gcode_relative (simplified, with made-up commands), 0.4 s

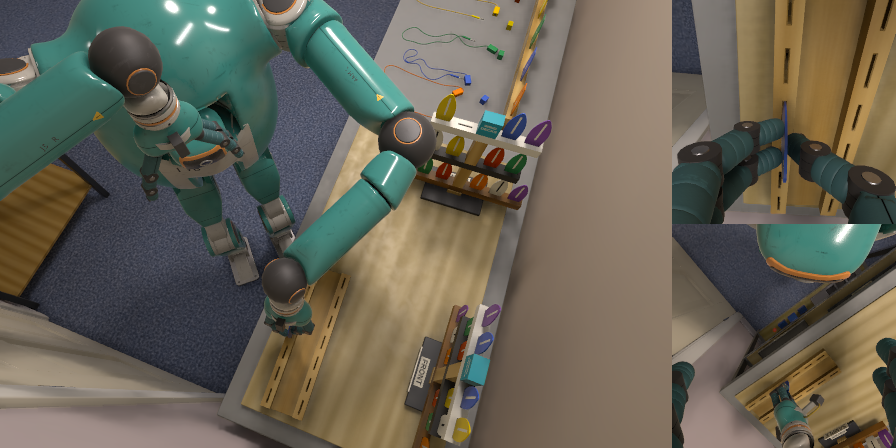R 263 -16 380, 0 0 -100, -19 98 0, 126, tips 0 -75 146, 12 74 147, -12 74 147. L 501 21 80, 13 -12 -98, 68 73 0, 0, tips 0 9 146, 12 -7 147, -12 -8 147. Base. Camera 664 57 985, -34 15 -93, 41 91 -1

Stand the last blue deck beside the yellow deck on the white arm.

T2 G91 G1 X-7.5 Y21.1 Z45.3 A-0.5 B0.2 C-4.4 S0.1
T2 M100 (thumb) 0.0 -10.0 -5.4
T2 M100 (index) 0.0 8.1 -3.8
T2 M100 (middle) 0.0 6.9 -4.0
